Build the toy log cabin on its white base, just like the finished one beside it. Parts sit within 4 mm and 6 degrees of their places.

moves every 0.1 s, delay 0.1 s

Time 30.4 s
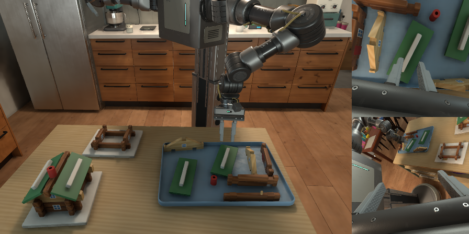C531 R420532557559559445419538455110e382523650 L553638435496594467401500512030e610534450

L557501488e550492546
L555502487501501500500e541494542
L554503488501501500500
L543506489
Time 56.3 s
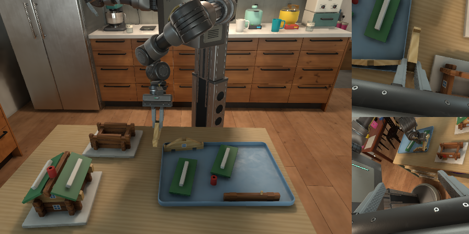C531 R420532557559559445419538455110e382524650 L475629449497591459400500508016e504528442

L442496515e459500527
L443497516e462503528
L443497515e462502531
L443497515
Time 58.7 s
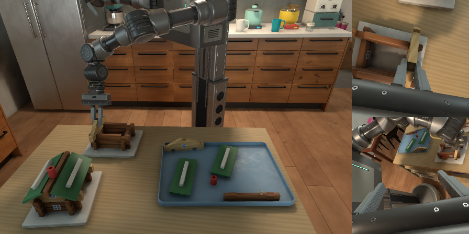C531 R420532557559559445419538455110e382523650 L415636463497591459400500507016e467541482

L500502500
hold
hold
L500499501500500500517
L500498500
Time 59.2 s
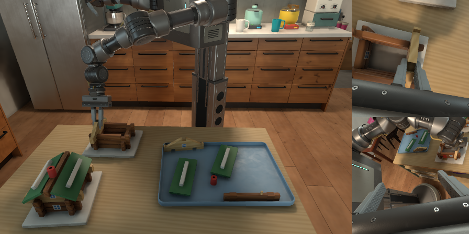C531 R420532557559559445419538455110e382523650 L415637463497591459400500507016e467542482

L500498500
hold
hold
hold
hold
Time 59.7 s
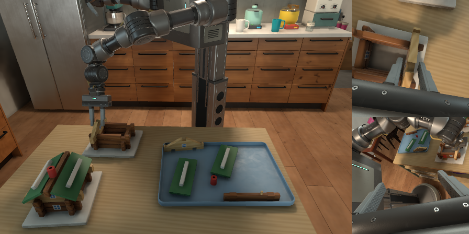C531 R420532557559559445419538455110e382523650 L415637464497591459400500507033e467541482

L500488501
L501475502
L504458503500502500500
L510452504500504500500
L524455501500510500500
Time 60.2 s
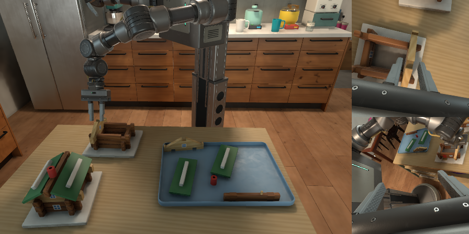C531 R420532557559559445419538455110e382523650 L416626464496591459400500508033e469531477

L538470497500516500500e529458460
L548488492501520500500e536466456
L552502491501521499500e538484457
L553511491501521499500e543499455
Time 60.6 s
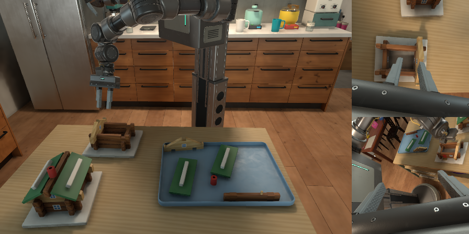C531 R420532557559559445419538455110e382523650 L430616463487591460404499529033e482518461

L552514491501522499500e545506457
L552514491501522499500
L551514492501521499500
L551514492500521500500e557514464
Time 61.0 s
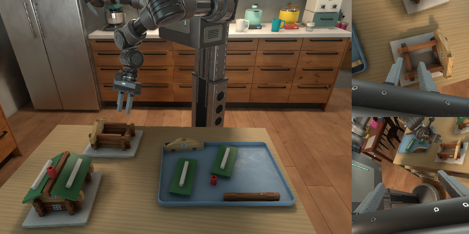C531 R420532557559559445419538455110e382523650 L450621460477591466417500556033e500520445

L551514492500521500500e564520465
L551514492501521500500e577528466
L551514492501521499500e582527472
L552514491500522499500
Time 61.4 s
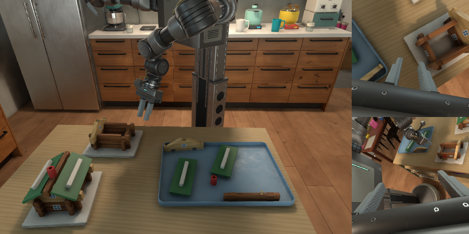C531 R420532557559559445419538455110e382524650 L470626457469592474436500577033e528530433

L551512492500522500500
L552515493500522500500
L552515492500522500500
L550516492500522500500
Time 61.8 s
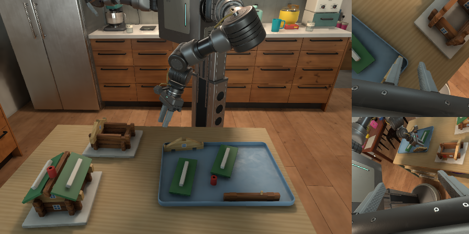C531 R420532557559559445419538455110e382524650 L490632454464592484460500592033e563537431

L547516493500521500500
L537516494500518500500
L525514496500513500500
L512509497
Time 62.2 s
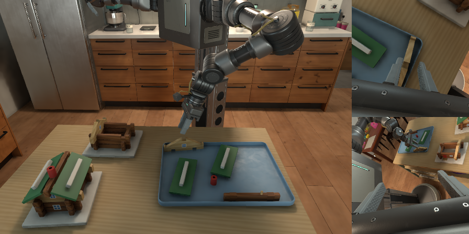C531 R420531557559559445419538455110e382524650 L507638452461592494485500599033e583538436

L504504499
hold
hold
hold
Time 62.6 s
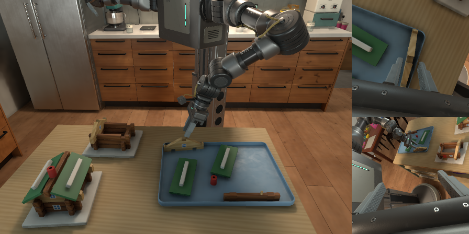C531 R420532557559559445419538455110e382524650 L509639451461592495488500599033e585539436

L499508500
L496516500
L494523500
L494523499
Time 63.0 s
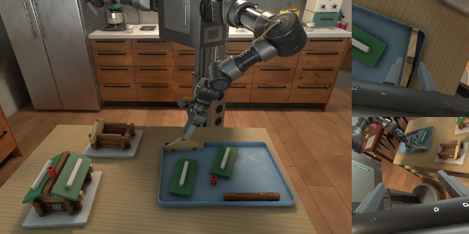C531 R420532557559559445419538455110e382523650 L507644451461592495488500599033e581541435

L495520500
L497515500500501500500
L498508500
hold
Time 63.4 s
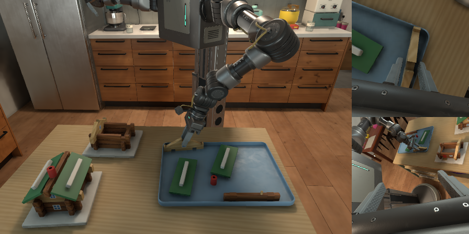C531 R420532557559559445419538455110e382523650 L506651451461592496489500599033e577544435

hold
L500500500500500500467
hold
hold
hold
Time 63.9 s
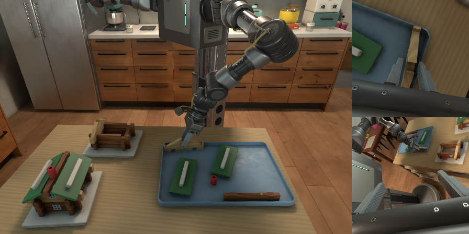C531 R420532557559559445419538455110e382524650 L506651451461592496489500599016e577544435

hold
hold
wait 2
L499489500500499500500
L497479500500498500500
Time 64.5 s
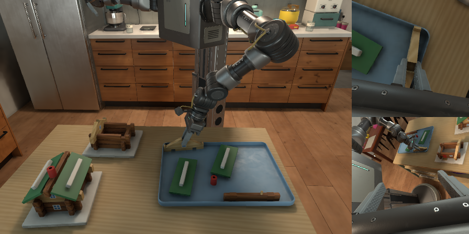C531 R420532557559559445419538455110e382524650 L506650451461592496489500599016e577544435

L488472502500492500500
L478472504500486500500
L470477505500482500500
L469483505500481500500
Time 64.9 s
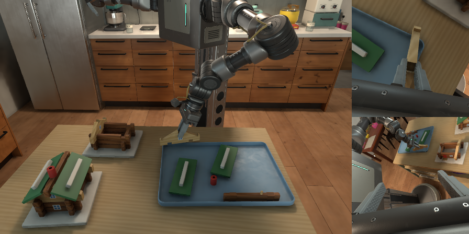C531 R420531557559559445419538455110e382523650 L499640452462592490473500596016e572541433

L468487505500480500500
L469488505500480500500
L469489505500480500500
L469490505499480500500
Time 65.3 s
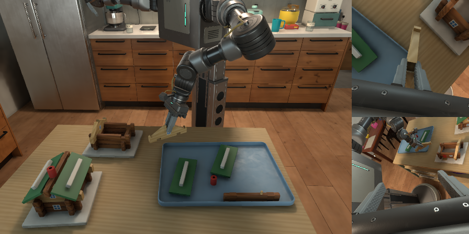C531 R420532556559559445419538455110e382523650 L487635454466592481449499586016e552540430

L469491505499479500500
L469491505500479500500
L469490506500479500500
L470490506500479499500e437487517
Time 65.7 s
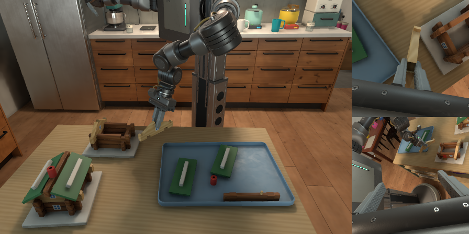C531 R420532557559559445419538455110e382523650 L475632456473592472428500569016e528537433

L470490506500479500500e442486520
L470491506500480500500
L471492506500480500500
L470492506500480500500e454484527
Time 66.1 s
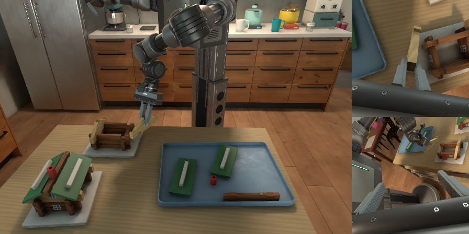C531 R420532557559559445419538455110e382523650 L463628458482592466412500547016e507532441

L471493506500480500500e456481528
L470494506500480500500e456482531
L471498506500480500500e463492529
L473502506500482500500e469502526
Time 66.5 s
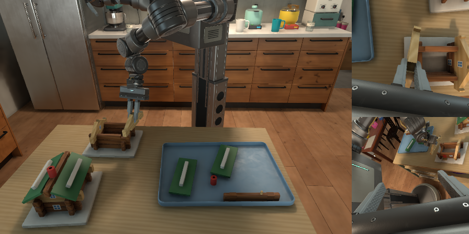C531 R420532557559559445419538455110e382523650 L451626460492592462402500522016e490526452

L479507505500485500500e478508520
L486512503500490501500e485513513
L493510502e491507508
Le496504502
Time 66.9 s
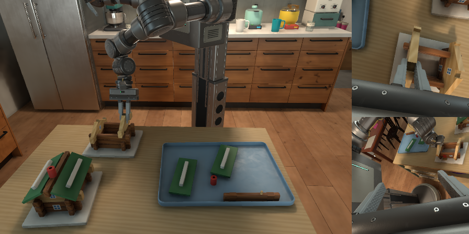C531 R420532557559559445419538455110e382524650 L445630462497592461400500507016e484530458

L500499500500500500500
hold
hold
L501506500
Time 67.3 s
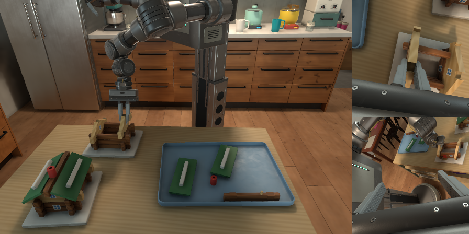C531 R420532557559559445419538455110e382523650 L445630462497592461400500507016e484530458

L501512500
L501515500
L500512500
L500510500
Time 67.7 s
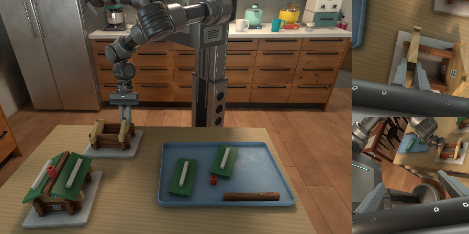C531 R420532557559559445419538455110e382523650 L445635461497592461400500507016e483534458

L501509501
hold
hold
hold
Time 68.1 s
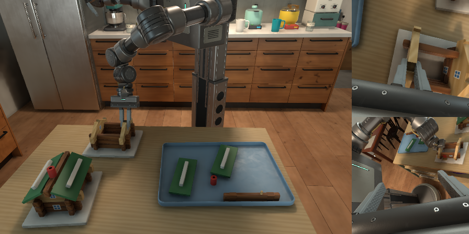C531 R420532557559559445419538455110e382523650 L445637462497592461400500507016e483535459

L500499499500500500517
L500498499
hold
hold
hold
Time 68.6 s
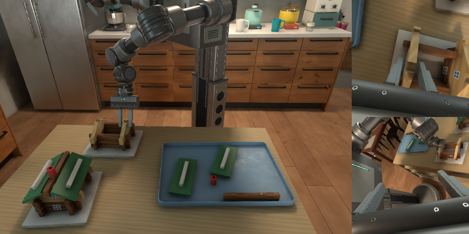C531 R420532557559559445419538455110e382523650 L445637461497592461400500507033e483535459

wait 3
L500489502
L501477503
L502461503e501466499
L507453500500498500500e503453500
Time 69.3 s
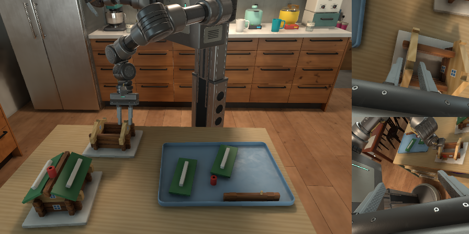C531 R420532557559559445419538455110e382523650 L445631462497592461400500507033e484529458

L519455491501492500500e513454492
L534465481502486500500e523460485
L544482471503482500500e532474477
L549496467503481500500
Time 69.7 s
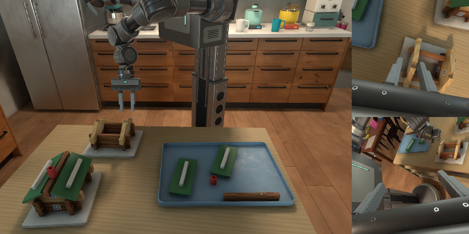C531 R420532557559559445419538455110e382523650 L454615458501592462400499495033e491513453

L550506466504480500500
L549508465504480500500
L548510466503480500500
L548510466503481501500
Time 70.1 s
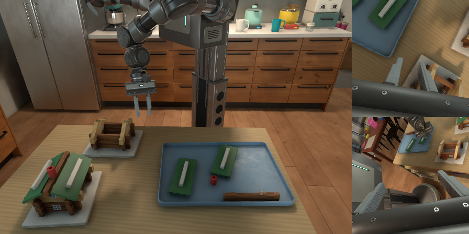C531 R420532556559559445419538455110e382524650 L473617445510594468405500469033e509515441

L548510466503481501500
L548510465503480501500
L547510466502480501500
L547510466502480502500
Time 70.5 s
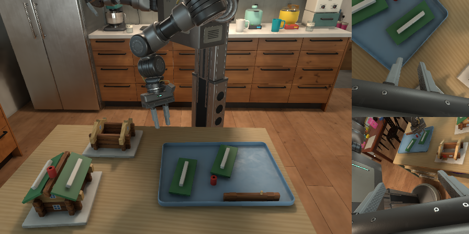C531 R420532557559559445419538455110e382524650 L492621432516596476417500445033e529519433

L547510467502481502500
L547510467502481502500
L547510467502481502500
L547510466502480503500e546514498
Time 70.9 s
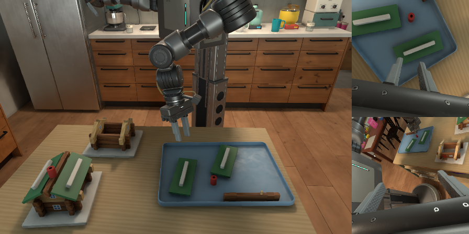C531 R420532557559559445419538455110e382524650 L510625419519597483434500425033e548523430

L546510466502480503500
L547510466501480503500
L546509466501480503500
L546510467501481503500e529514503
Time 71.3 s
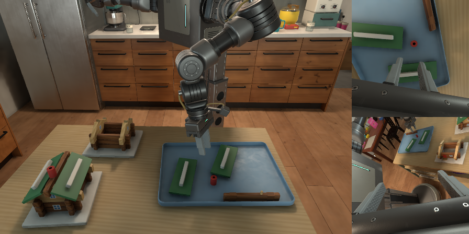C531 R420532556559559445419538455110e382524650 L529629406519598491456500410033e564528431

L546510466501481503500e525516503
L546511466500480503500
L545513467500481503500
L542513469500482502500
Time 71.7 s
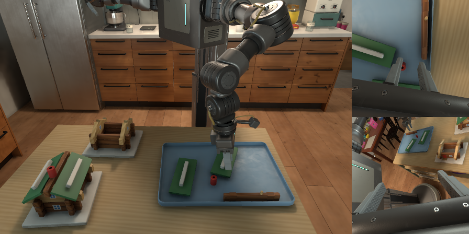C531 R420532557559559445419538455110e382523650 L546633393516599497482500402033e571533432

L533513475500486502500
L522511483500491501500
L511507492499496501500
L504503497
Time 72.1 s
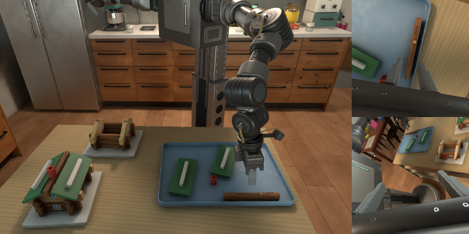C531 R420532556559559445419538455110e382523650 L559638384514599500499501400033e570537432

L500500500
hold
hold
L500511500500499500500
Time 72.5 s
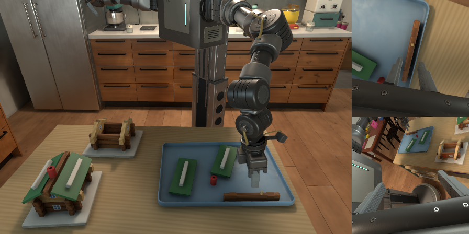C531 R420532557559559445419538455110e382523650 L559638384514599499499500400033e570537432

L501522500
L502531500
L502533500
L502528500
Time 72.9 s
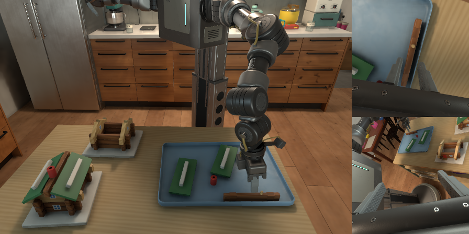C531 R420532557559559445419538455110e382523650 L559647384514599500500500400033e566544432

L501520501
L501510501500500500500
hold
hold
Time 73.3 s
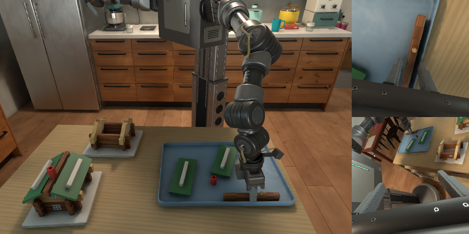C531 R420532557559559445419538455110e382523650 L560654384514599500500500400033e564548432

L500499500500500500467
hold
hold
hold
hold
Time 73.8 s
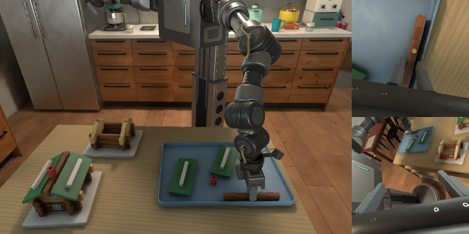C531 R420532557559559445419538455110e382523650 L560654384514599500500500400015e564548432

hold
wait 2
L497490502500502500500
L492480505500506500500
L484474509500512500500
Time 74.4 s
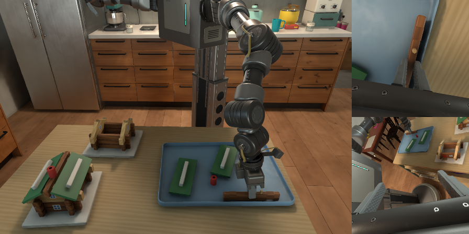C531 R420532556559559445419538455110e382523650 L559651384514599499496500400015e566545432

L477475515500516500500
L472479517500519500500
L471484518500521500500
L470488518501522500500
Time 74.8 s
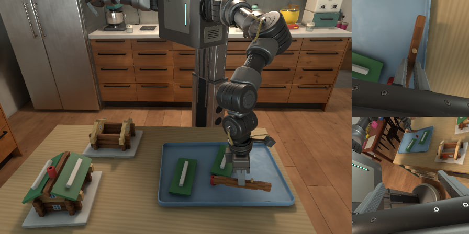C531 R420532557559559445419538455110e382523650 L549642390513599496472499404015e570538432

L472491518501521500500
L471492517500520500500
L471493518500521500500
L470493518500521500500
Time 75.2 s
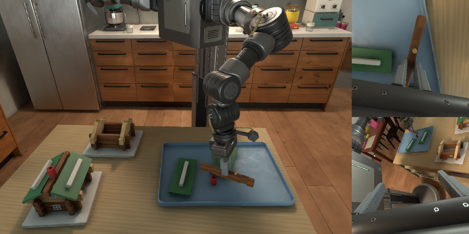C531 R420532557559559445419538455110e382523650 L537639397512599492446500416015e570535432

L471493518500521500500
L470493518500521500500
L470493518501521500500
L470493519501520500500
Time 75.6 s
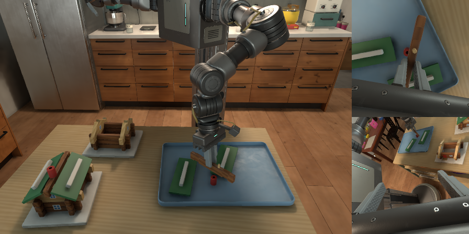C531 R420532557559559445419538455110e382523650 L526636404509599489425500434015e566534431

L471494519500520500500
L471494518500521500500
L471493518500521500500
L470493518500521500500
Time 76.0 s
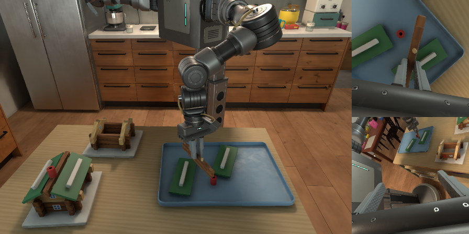C531 R420532557559559445419538455110e382523650 L514634411506599487409500458015e560533430

L470493518500521500500
L470494519500521500500
L471493519500521500500
L471493519500521500500
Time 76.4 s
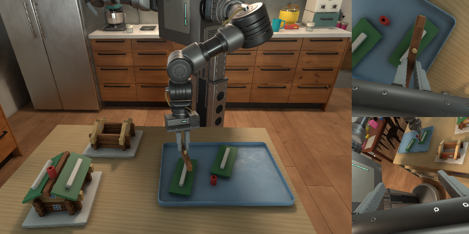C531 R420532557559559445419538455110e382523650 L503631418503599486401500484015e553532430

L470493519501521501500e478494499
L470494518501521501500e477493501
L470493519500521500500
L471493519500521500500
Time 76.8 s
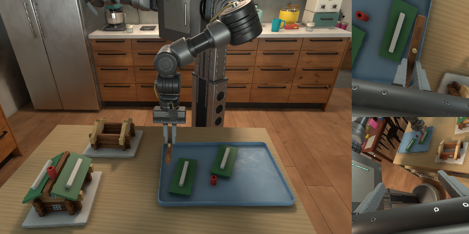C531 R420532557559559445419538455110e382523650 L491629425498599486401500513015e544529430

L470493519500521500500
L470494518500521500500
L471494518500520500500
L471493519500520500500
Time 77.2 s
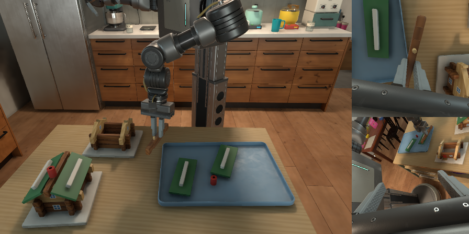C531 R420532557559559445419538455110e382523650 L479627432495599487408500540015e535528431

L471493519500521500500
L470493520500521500500
L470493519500521500500
L471493519500521501500e475492508
